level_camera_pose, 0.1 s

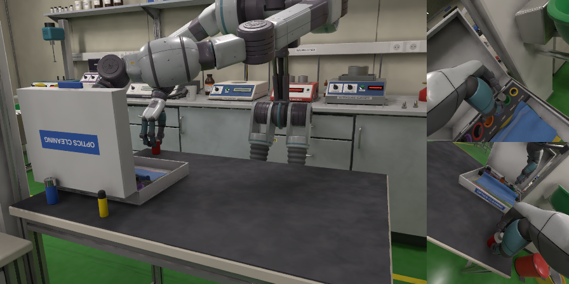R -236 326 1311, 0 100 -1, -42 -1 -91, 26, tips 21 33 153, 30 80 154, 6 79 154. L -397 262 972, -2 100 -1, 71 2 70, 33, tips 21 -31 153, 30 -85 154, 6 -85 155. Base. Camera 377, -1 25 97, 100 3 0
R441581578500600499458499409026t500500500i500500500m500500500 L401566493498600499571502570033t500500500i500500500m500500500 B500500500

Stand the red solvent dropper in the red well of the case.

R441581578500600499458499409011t501511498i500493498m500497499 L401565493499600500571501570033i500501500
